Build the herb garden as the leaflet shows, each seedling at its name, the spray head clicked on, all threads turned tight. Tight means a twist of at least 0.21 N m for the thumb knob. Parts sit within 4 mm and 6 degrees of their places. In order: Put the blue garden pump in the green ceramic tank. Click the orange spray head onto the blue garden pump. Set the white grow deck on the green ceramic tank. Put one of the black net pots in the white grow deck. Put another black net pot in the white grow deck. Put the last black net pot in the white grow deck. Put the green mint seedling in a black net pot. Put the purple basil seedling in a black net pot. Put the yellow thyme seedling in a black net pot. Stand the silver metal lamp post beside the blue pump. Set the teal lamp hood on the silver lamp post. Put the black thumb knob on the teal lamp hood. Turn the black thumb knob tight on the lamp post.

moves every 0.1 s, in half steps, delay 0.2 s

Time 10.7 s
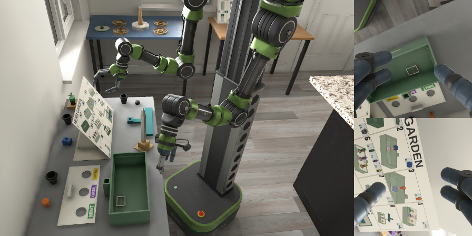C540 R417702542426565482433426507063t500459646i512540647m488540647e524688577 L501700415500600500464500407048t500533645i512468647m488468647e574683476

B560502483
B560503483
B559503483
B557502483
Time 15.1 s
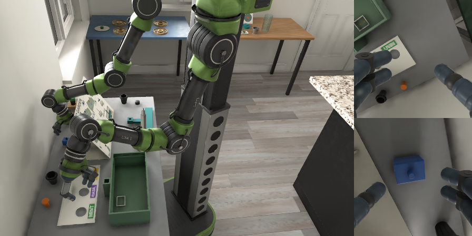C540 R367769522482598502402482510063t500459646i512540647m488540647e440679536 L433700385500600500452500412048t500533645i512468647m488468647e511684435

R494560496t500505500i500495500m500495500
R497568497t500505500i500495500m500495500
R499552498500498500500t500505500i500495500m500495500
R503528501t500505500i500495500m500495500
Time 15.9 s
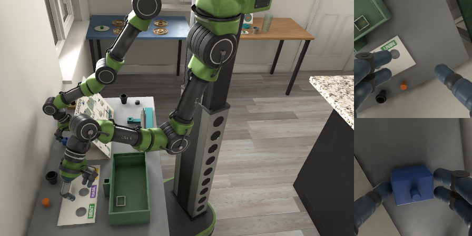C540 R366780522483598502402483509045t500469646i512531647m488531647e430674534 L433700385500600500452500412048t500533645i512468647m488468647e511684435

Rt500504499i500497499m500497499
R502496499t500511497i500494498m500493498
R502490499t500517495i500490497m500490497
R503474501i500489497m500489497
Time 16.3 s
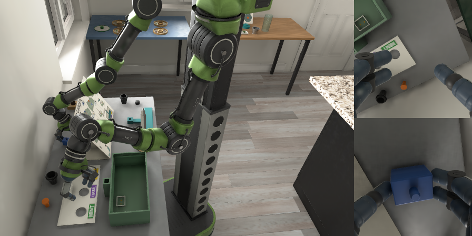C540 R366780522483599502402483509041t500470646i512528647m488528647e430674534 L433700385500600500452500412048t500533645i512468647m488468647e511684435

R503456492501496502500t500516496i500487497m500487497
R507442456502480506500
R510436411502460510500
R512444371504440515500
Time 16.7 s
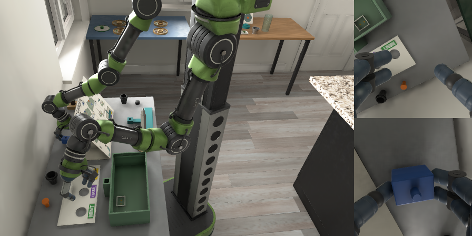C540 R366775520482598502402482506039t500471645i512528647m488528647e435677534 L433700385500600500452500412048t500533645i512468647m488468647e511684435

R516456349506430519500
R521468341508426518500
R524472339507424517500
R532470342506424515500
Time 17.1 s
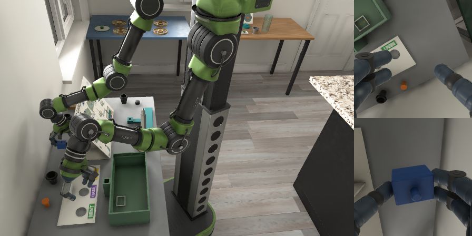C540 R368767500474597497407474475039t500471645i512528647m488528647e441679528 L433700385500600500452500412048t500533645i512468647m488468647e511684435

R544468348505422511500
R561466358504424505500
R577464371506426499500
R601462387504434500500
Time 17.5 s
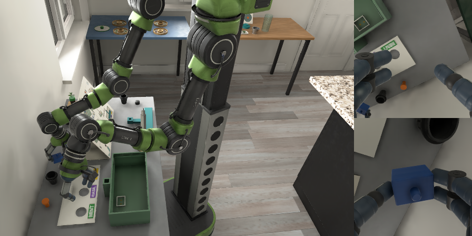C540 R374762470470595487434470432039t500471645i512528647m488528647e445678516 L433700385500600500452500412048t500533645i512468647m488468647e511684435

R619462403501442502500
R638466421497452503500
R646468435493460505500
R653468445490466507500
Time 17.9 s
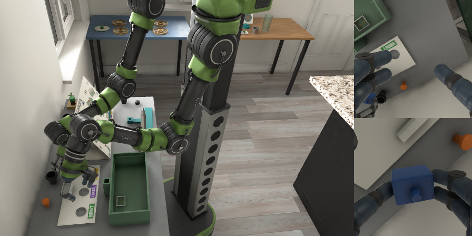C540 R390756453475595480459471413039t500471645i512528647m488528647e451679513 L433700385500600500452500412048t500533645i512468647m488468647e511684435

R654470453488470507500
R656472459487472506500
R657476461486474504500
R657484461487474501500
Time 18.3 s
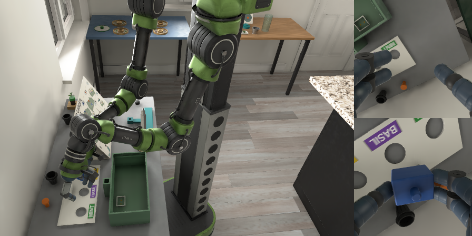C540 R419751442476592469481464409039t500471645i512528647m488528647e467685520 L433700385500600500452500412048t500533645i512468647m488468647e511684435

R655496461492472497500
R644524460505466491500
R624554460518462486500
R581582465530466483500
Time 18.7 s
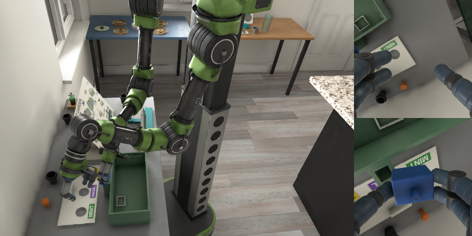C540 R442749436481590462494460409039t500471645i512528647m488528647e473686525 L433700385500600500452500412048t500533645i512468647m488468647e511684435

R535598476535472480500
R503600488535478480500
R494584496524486485500
R496562502
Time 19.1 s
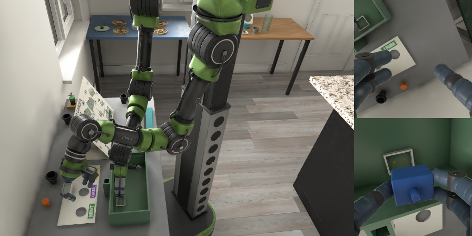C540 R455763430496597475509476403039t500471645i512528647m488528647e473683512 L433700385500600500452500412048t500533645i512468647m488468647e511684435

R500534504
hold
hold
hold
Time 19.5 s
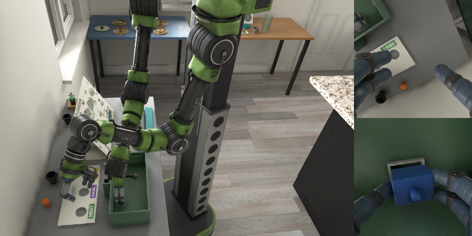C540 R455774430502599483512483402039t500471645i512528647m488528647e470677499 L433700385500600500452500412048t500533645i512468647m488468647e511684435

hold
hold
hold
hold
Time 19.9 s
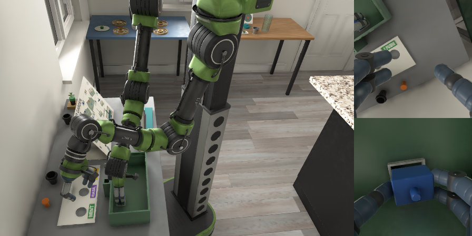C540 R455774430502598483512483402039t500471645i512528647m488528647e470677499 L433700385500600500452500412048t500533645i512468647m488468647e511684435

R502500504
hold
hold
hold
hold
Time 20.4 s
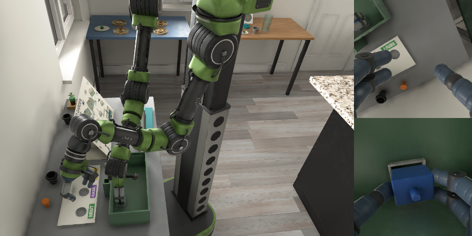C540 R455774430502599483512483402039t500471645i512528647m488528647e470677499 L433700385500600500452500412048t500533645i512468647m488468647e511684435

R499504503500498500500
R499508503
R499512503502498499500
R498512501
R499512503
R501512502
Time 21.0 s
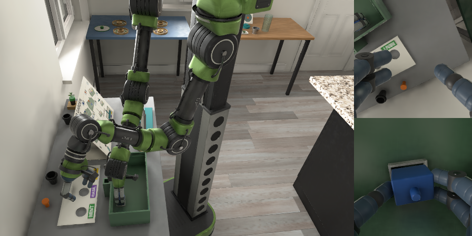C540 R454776430502599483513483402039t500471645i512528647m488528647e470676497 L433700385500600500452500412048t500533645i512468647m488468647e511684435

R501510502
R501510502
R502510504
hold
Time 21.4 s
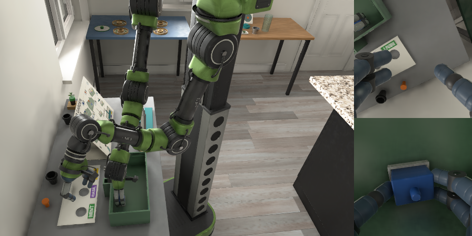C540 R454778430502599484513484402039t500471645i512528647m488528647e469675495 L433700385500600500452500412048t500533645i512468647m488468647e511684435

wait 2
Rt500514496i500489497m500488497
Rt500506499i500495499m500495499
R501500502t500499500i500501500m500501500
Rt500498500i500502500m500502500
Rt500497500i500503500m500503500
Rt500496500i500504500m500504500
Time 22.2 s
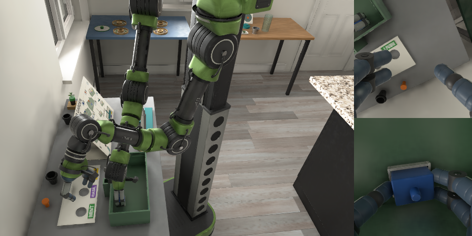C540 R454779430502599484513484402041t500471645i512529647m488529647e469674494 L433700385500600500452500412048t500533645i512468647m488468647e511684435

Rt500495500i500505500m500505500
Rt500497500
Rt500498500i500502500m500502500
hold
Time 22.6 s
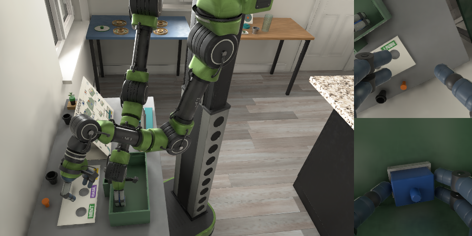C540 R454779430502599484513484402051t500465645i512533647m488533647e469674493 L433700385500600500452500412048t500533645i512468647m488468647e511684435

hold
R501496502
R501490502
R501470502498500501500
R500442504496498502500
R497414508490492507500
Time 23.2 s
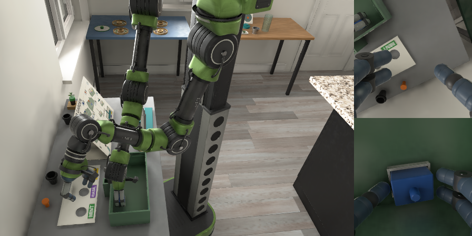C540 R454779430502599484513484402053t500465645i512534647m488534647e469674494 L433700385500600500452500412048t500533645i512468647m488468647e511684435

R492392512482484510500
R485378520477478512500
R469368533477472517500
R448368546478470520500
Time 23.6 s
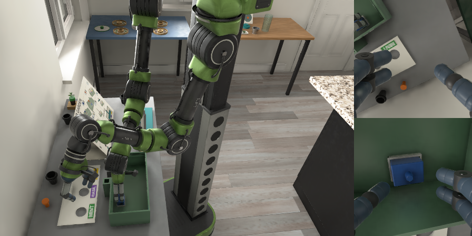C540 R454767431500598479517479404053t500464645i512534647m488534647e471680506 L433700385500600500452500412048t500533645i512468647m488468647e511684435

R425378563482468525500
R406392575486470528500 L495500504
R395404585493470529500 L475506517500506500500
R390410589498472531500 L448514536500512500500
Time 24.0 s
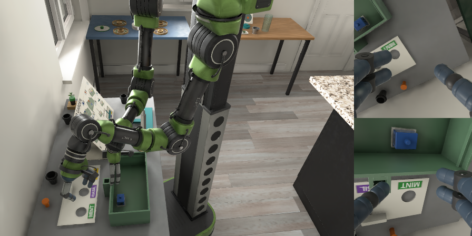C540 R444743438494594465538470413053t500464645i512534647m488534647e474687529 L433700385500600500452500412048t500533645i512468647m488468647e511684435

R388414590505472531500 L413526557500520500500
R386414590511472530500 L389532570500526500500
R386414588516472528500 L375538580500528500500
R385414587519472524500 L372538581498530501500
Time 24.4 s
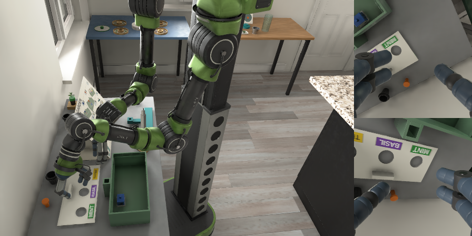C540 R428729451486591462555475420053t500464645i512534647m488534647e476687538 L426703390500600500447500415048t500533645i512468647m488468647e507683436

R387414586524472520500 L373538583499530503500
R387412586529472516500 L372538581501530502500
R387412586531470511500 L372538581501530502500
R385412587533470505500 L372540581501530502500
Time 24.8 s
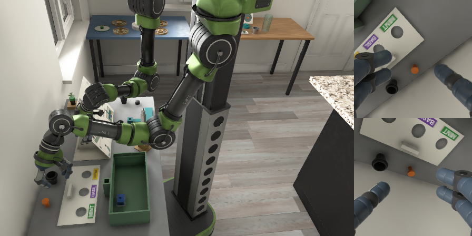C540 R409715465480593468570491429053t500464645i512534647m488534647e477688540 L404709403501600499434500425048t500533645i512468647m488468647e496678437

R385412587532470499500 L377550579501530502500
R385412587532470493500 L391560571501528502500
R384412585531468487500 L424568550501522502500
R390416582529468481500 L460564528500516504500
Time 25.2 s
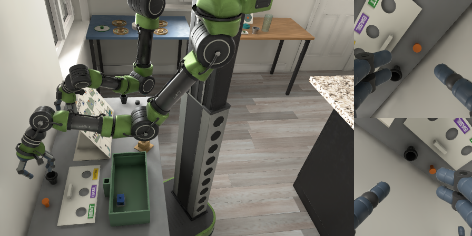C540 R390700480482597481582504443053t500464645i512534647m488534647e470687534 L383717417501600500422501438048t500533645i512468647m488468647e481670440

R409428567524472479500 L487544510
R434444550518480481500
R464466528510488489500
hold
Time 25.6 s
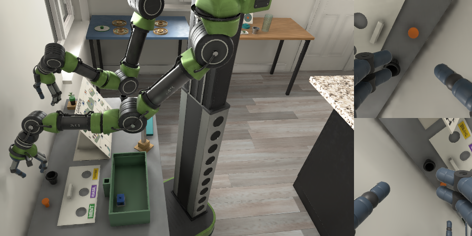C540 R371687494494600495591503459053t500464645i512534647m488534647e451682526 L372728424501600500415500447048t500533645i512468647m488468647e473664441

R500494504
hold
hold
hold
